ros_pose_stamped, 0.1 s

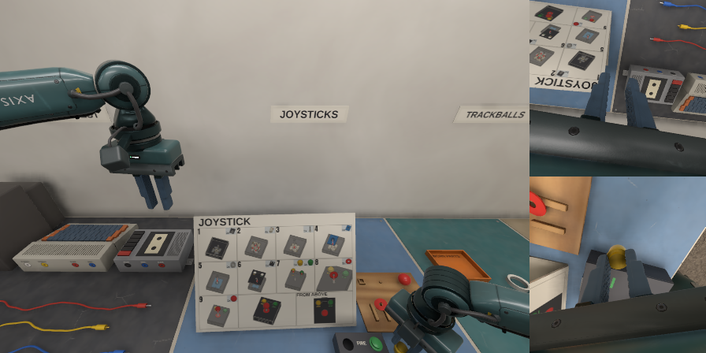R 326 -308 70, -1 1 -100, -87 -50 0, 20. L 442 203 379, 0 1 -100, 9 100 1, 21. Base. Camera 119 0 628, 86 0 -51, 0 -100 0
right_pose: {position: {x: 0.3259, y: -0.3078, z: 0.0703}, orientation: {x: -0.866, y: 0.500, z: 0.004, w: 0.001}}
right_gripper: {position: 0.0197}
left_pose: {position: {x: 0.4420, y: 0.2026, z: 0.3795}, orientation: {x: -0.044, y: -0.999, z: -0.004, w: 0.000}}
left_gripper: {position: 0.0206}
base: {forward: 0.0000, left: 0.0000, turn_left: 0.000}

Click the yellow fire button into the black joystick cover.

right_pose: {position: {x: 0.3295, y: -0.2772, z: 0.1079}, orientation: {x: -0.866, y: 0.499, z: 0.006, w: 0.000}}
right_gripper: {position: 0.0159}
left_pose: {position: {x: 0.4420, y: 0.2027, z: 0.3795}, orientation: {x: -0.044, y: -0.999, z: -0.004, w: 0.000}}
